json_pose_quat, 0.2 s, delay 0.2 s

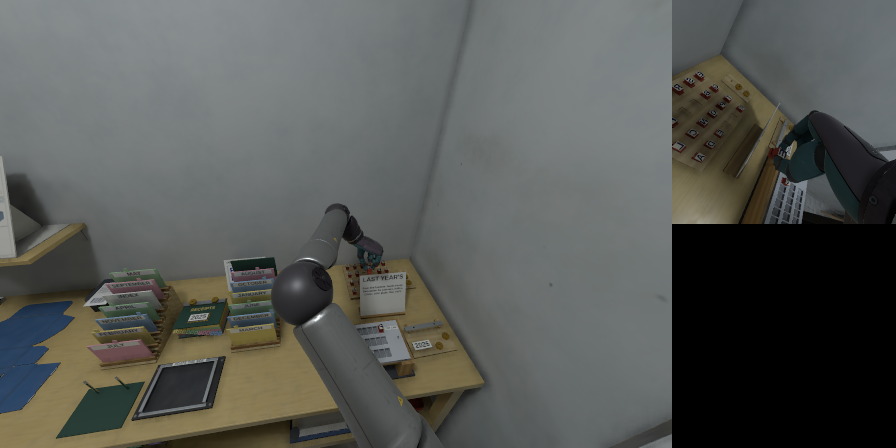R 606 -12 232, -16 -1 -99, 7 -100 0, 2, tips 15 35 124, 16 59 125, 7 45 62, -10 42 56, -22 42 51. Base. Camera 32 149 785, 84 -6 -54, -7 -100 0
{"arm": {"position": [0.606, -0.012, 0.232], "rotation": [0.004, 0.996, 0.035, -0.083], "gripper": 0.002, "thumb": [0.015, 0.035, 0.124], "index": [0.016, 0.059, 0.125], "middle": [0.007, 0.045, 0.062], "ring": [-0.010, 0.042, 0.056], "little": [-0.022, 0.042, 0.051]}, "base": [0.000, 0.000, 0.000]}

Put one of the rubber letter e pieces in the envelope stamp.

{"arm": {"position": [0.504, 0.012, 0.186], "rotation": [0.004, 0.996, 0.031, -0.088], "gripper": 0.000, "thumb": [0.016, 0.047, 0.120], "index": [0.018, 0.047, 0.121], "middle": [0.007, 0.044, 0.063], "little": [-0.021, 0.042, 0.051]}}
